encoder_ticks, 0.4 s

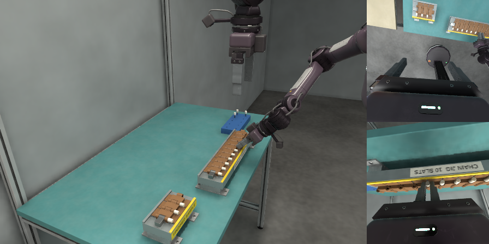R joints 52 45 -101 102 0 -59 100, 525 -150 81, 71 -6 -70, 8 100 0, 10. L joints -20 140 38 108 -79 46 139, 438 266 481, 0 0 -100, 0 -100 0, 110. Torso joints 888. Base. Camera 293 945 684, 38 -83 -41, -92 -40 -3
2644,2564,904,3208,2053,1372,3190,10,1815,3647,2483,3276,1150,2569,3629,110,888,0,0,2048

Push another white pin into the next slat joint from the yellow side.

2643,2563,907,3208,2049,1372,3191,24,1815,3646,2483,3276,1150,2568,3629,110,888,0,0,2048
